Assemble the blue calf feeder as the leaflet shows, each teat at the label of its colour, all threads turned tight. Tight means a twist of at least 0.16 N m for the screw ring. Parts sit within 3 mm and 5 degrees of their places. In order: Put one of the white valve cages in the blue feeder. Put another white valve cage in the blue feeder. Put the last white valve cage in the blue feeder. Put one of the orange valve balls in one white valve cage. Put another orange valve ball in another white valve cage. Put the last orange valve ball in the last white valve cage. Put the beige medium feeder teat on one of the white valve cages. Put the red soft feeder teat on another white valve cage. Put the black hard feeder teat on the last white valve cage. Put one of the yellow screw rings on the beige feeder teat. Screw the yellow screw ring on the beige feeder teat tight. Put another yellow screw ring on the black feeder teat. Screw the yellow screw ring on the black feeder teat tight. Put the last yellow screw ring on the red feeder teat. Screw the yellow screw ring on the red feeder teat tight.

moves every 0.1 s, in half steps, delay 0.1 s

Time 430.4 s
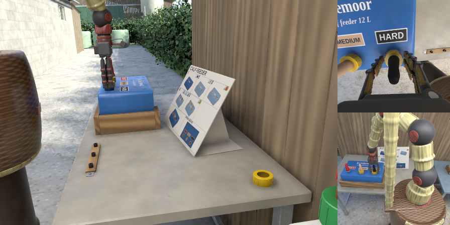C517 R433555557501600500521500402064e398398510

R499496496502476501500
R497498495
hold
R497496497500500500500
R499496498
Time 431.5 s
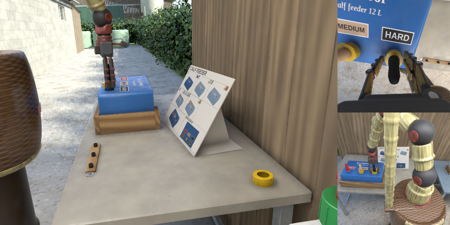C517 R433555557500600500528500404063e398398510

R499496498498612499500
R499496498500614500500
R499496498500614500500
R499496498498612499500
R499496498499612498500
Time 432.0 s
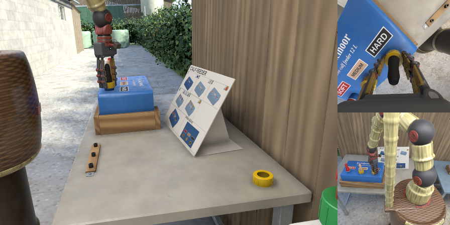C517 R433555557500600500433500425053e399398510

R499496498499612498500
R499496498500612500500
R499496498501614498500
R499496498501614498500
R499496498501612498500
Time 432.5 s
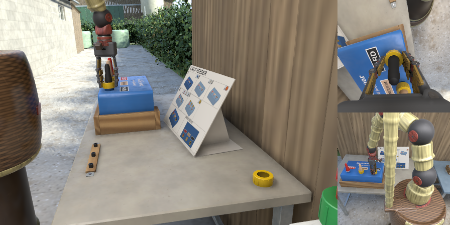C517 R433556557500600500401500517053e399399510

R499496498501612498500
R499496498499614498500
R499496498499612498500
R499496498499612498500
R499496498499612498500
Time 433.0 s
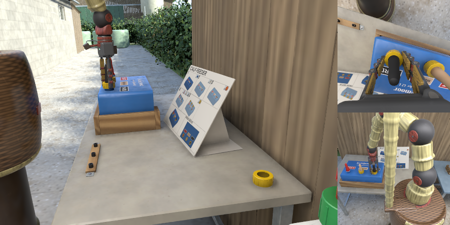C517 R433556557499600500463499593053e399399510

R499496498499612498500
R499496498497612497500
R501496498496614499500
R499496498496614499500
R499496498498614499500
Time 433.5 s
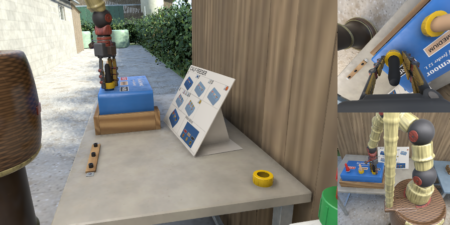C517 R433556557500600501559499581053e399399510

R499496498498608499500
R499496496498602499500
R499496498500590500500
R499498496500580500500
R499498498501568498500
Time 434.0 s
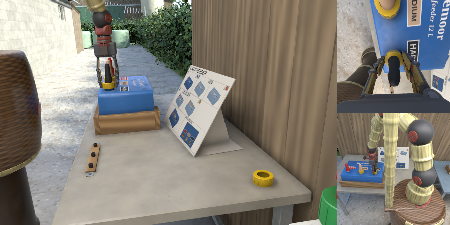C517 R433556557500600500600500504054e399399511

R499498496498554499500
R497498495500538500500
hold
hold
R501496498500504500500
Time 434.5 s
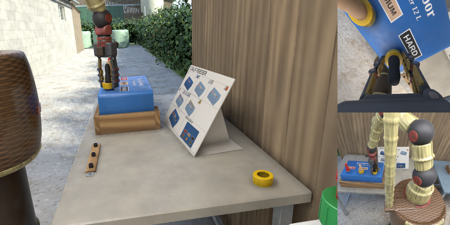C517 R433556557500600500594500465053e399399511

hold
R501496498500504500513
hold
hold
hold
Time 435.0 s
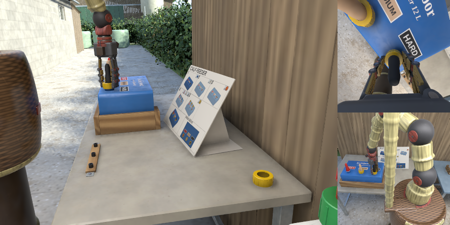C517 R433556557500600500593500464055e399399511

hold
R497496497
R497484497501500498506
R497464497
R499434498502498499500
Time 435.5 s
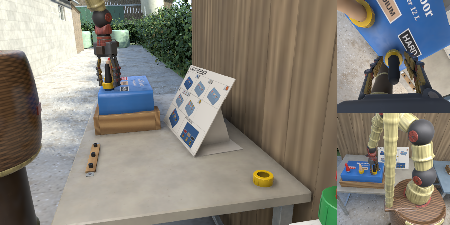C517 R433554557500600500593500463072e398398510

R501408498504498499500
R501388496504500499500
R504376493504502499500
R524392476504506499500
R554430445504514499500
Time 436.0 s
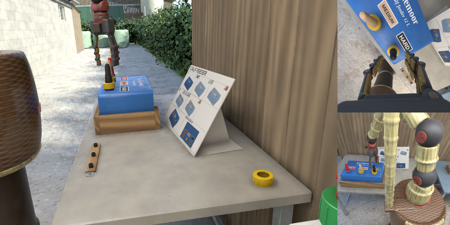C517 R434529557502600504593500463072e391383499

R578480421504522499500
R589516412505526497500
R590534410503526497500
R588538410503526497500
R585538411504528495500
